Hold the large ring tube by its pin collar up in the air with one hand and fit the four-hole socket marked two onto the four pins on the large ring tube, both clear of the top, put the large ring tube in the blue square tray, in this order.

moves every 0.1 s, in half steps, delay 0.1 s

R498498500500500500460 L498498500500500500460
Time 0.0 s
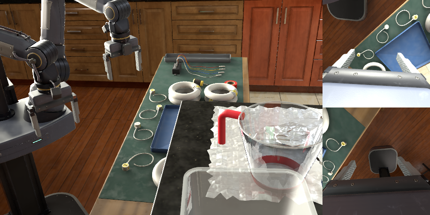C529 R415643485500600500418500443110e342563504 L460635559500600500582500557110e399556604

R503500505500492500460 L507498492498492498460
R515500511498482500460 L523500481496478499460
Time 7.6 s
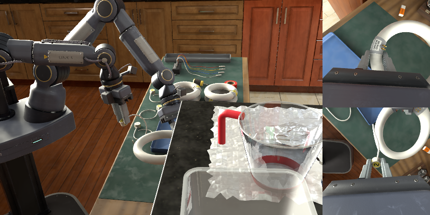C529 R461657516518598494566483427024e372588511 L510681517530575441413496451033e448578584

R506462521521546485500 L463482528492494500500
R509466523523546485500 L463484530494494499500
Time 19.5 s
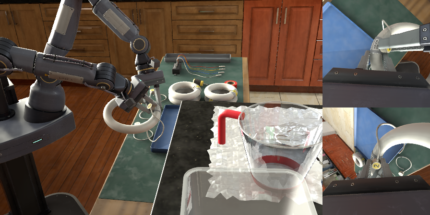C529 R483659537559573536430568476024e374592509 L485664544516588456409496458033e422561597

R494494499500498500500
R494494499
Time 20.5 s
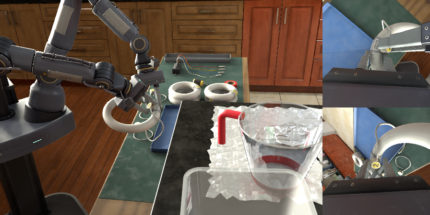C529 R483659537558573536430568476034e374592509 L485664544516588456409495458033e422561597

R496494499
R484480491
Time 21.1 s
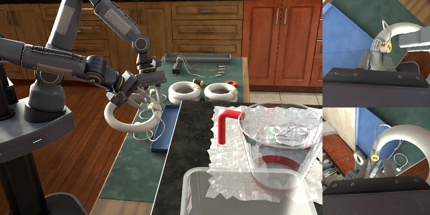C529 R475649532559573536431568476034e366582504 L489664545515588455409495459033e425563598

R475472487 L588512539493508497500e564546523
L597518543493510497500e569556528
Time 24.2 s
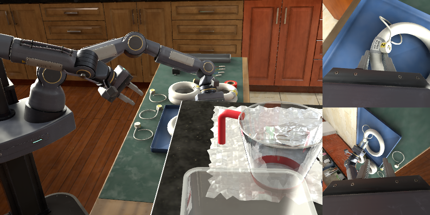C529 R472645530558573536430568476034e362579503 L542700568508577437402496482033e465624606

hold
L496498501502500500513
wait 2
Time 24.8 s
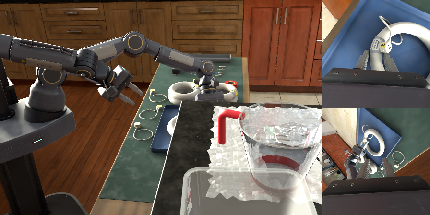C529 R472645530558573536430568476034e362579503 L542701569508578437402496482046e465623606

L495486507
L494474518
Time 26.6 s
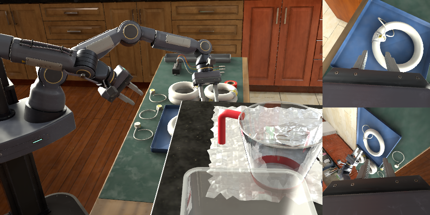C529 R472645530558573536430568476034e362579503 L540683583508578438401497483046e461613611

done
